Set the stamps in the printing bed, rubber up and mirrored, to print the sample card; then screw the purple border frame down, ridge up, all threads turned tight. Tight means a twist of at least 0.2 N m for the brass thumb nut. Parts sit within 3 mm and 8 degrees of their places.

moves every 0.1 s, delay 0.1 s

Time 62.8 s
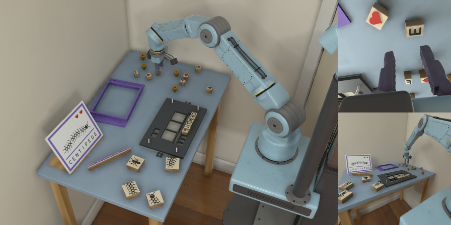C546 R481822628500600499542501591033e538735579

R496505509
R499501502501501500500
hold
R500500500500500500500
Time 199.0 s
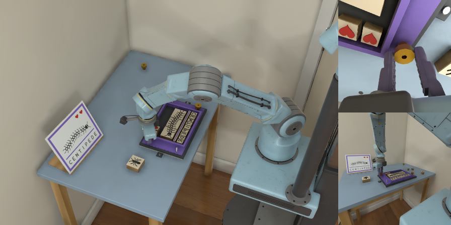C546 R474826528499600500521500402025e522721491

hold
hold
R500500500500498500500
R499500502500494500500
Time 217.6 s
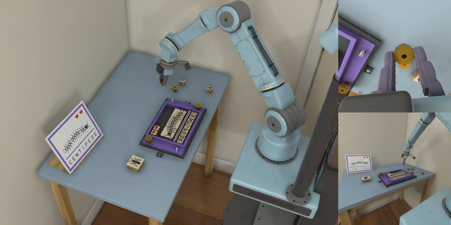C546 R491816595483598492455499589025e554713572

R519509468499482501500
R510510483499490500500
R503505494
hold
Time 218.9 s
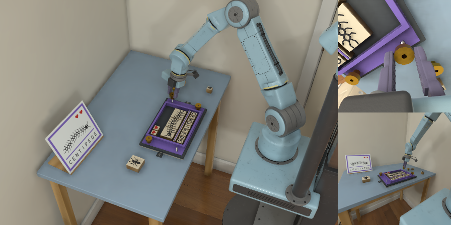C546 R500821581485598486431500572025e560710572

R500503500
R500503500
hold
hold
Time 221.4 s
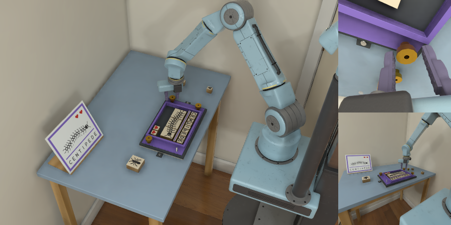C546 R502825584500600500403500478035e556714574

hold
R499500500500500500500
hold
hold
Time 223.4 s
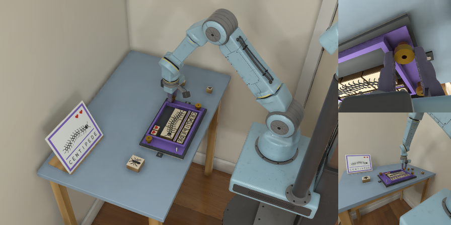C546 R496825581499600500564501577025e538711550

R497501508500559500500
R498501508500558500500
R500501509500559500500
R502500508500559500500
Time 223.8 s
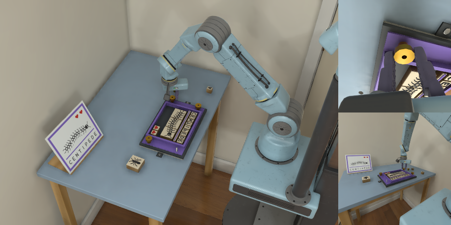C546 R495825583499600500600501500025e531713543

R503500508501558500500
R504500507501558500500
R505500506501559500500
R506500505500559500500
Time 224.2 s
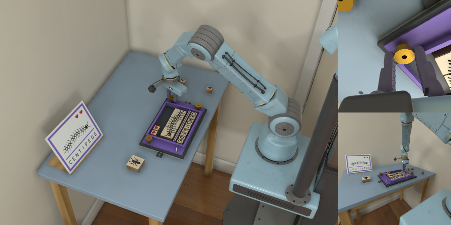C546 R496826585499600500564500423025e525717536

R506500503500559500500
R506500502501556500500
R504499501501536500500
R502499502501514500500
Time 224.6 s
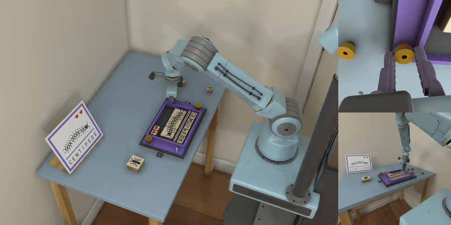C546 R499826586499600499484499401025e519722528

hold
R500499502
R500499502501500500510
hold
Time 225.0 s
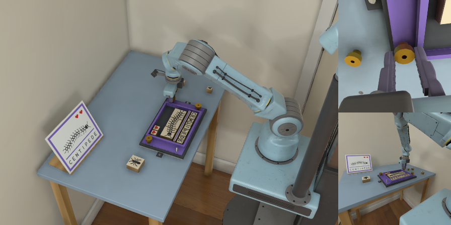C546 R499826586499600500472499404025e518723526

R500500500500500500500
hold
R500500500500499500500
R500500502500495500500
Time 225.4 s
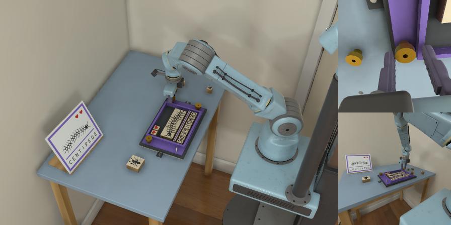C546 R499826586499600500472500404035e518723526

R499500503500488500500
R497500503500475500500
R495500501500461500500
R493500499500451500500
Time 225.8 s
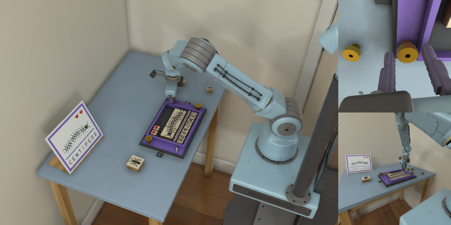C546 R498826587499600500491500400035e520722529

R493500498500448500500
R493500496500446499500
R494500495500446499500
R495500494500446500500
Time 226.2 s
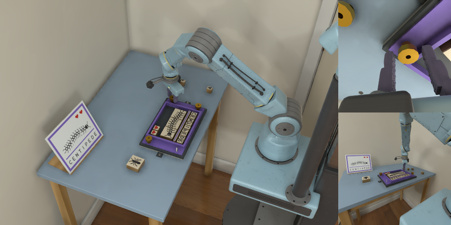C546 R496826587499600500563501422035e525718536

R497500494500446500500
R498500492500446500500
R500500491500446500500
R502500492500445500500
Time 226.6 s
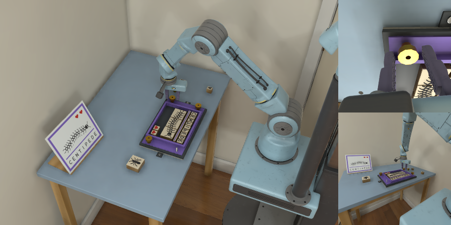C546 R494826584499600500600501492035e530714542

R503500493500445499500
R504500493500446499500
R505500494500446500500
R507500496499446500500
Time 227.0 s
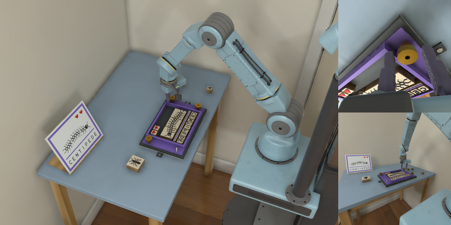C546 R495825580499600500574500568035e536711548

R507500497500446500500
R508500498500446500500
R508500499500446500500
R508500502500446500500
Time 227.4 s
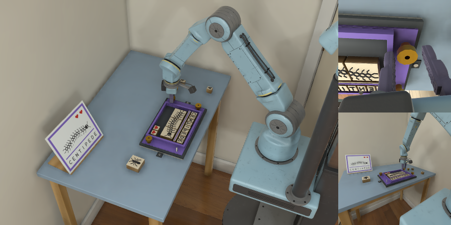C546 R498825579499600500501500600035e542710556

R507500503500446500500
R506500505499446500500
R506500506499446500500
R504500507500446500500
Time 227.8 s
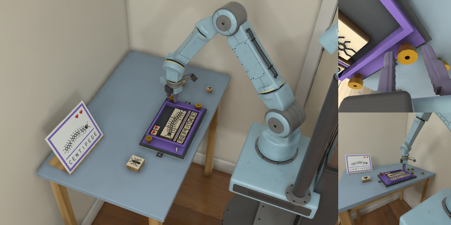C546 R501825580499600500428499570035e549710564

R502501507500446500500
R500501507500452500500
R499500506500459500500
R498500503500475500500
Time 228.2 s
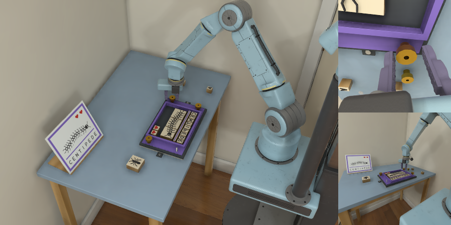C546 R502825583499600500400499499035e555713572

R497500501499491500464
hold
hold
hold
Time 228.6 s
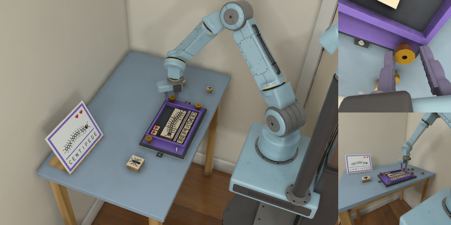C546 R501825584500600500403499476028e556714575

hold
hold
R499500499500502500500
R499500497500521500500
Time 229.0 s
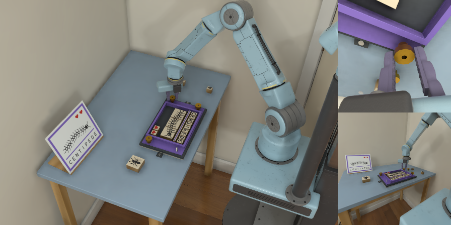C546 R501825584500600500403499477025e556714575

R499500495500543500500
R498500494501554500500
R497500494501557500500
R496500494500558500500
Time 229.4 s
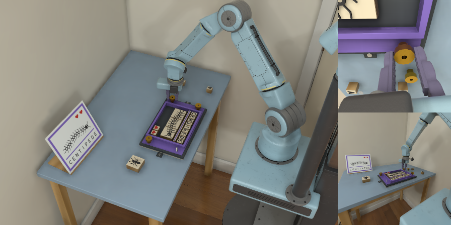C546 R501825582499600500404499528025e552712570

R495500495500559500500
R494500497500559500500
R493500498500559500500
R492500499501560500500
